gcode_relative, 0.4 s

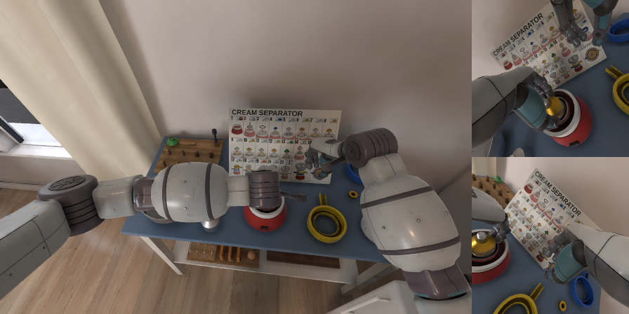R 586 -497 186, -1 0 -100, 99 16 -1, 26, tips 21 35 153, 34 82 154, 9 81 154. L 546 -322 127, 1 1 -100, -99 17 -1, 50, tips 21 -23 153, 33 -93 155, 9 -93 154. Base. Camera 147 -222 810, 65 -1 -76, -8 -99 -6

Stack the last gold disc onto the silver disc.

T1 G91 G1 X0.0 Y0.0 Z0.0 A0.0 B0.0 C0.0 S26.6
T2 G91 G1 X0.0 Y-0.7 Z-1.2 A0.0 B0.0 C0.0 S48.5
T2 M100 (thumb) -0.2 3.6 0.6
T2 M100 (index) -0.4 -2.7 0.6
T2 M100 (middle) 0.0 -1.0 0.3
